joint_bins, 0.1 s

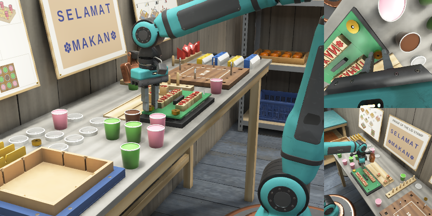R joints -2 -16 126 0 69 30, 477 18 50, 0 0 -100, 47 88 0, 23. Camera -34 1165 455, 36 -88 -31, -93 -38 -1

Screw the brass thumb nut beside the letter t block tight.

128 128 128 128 128 170 36
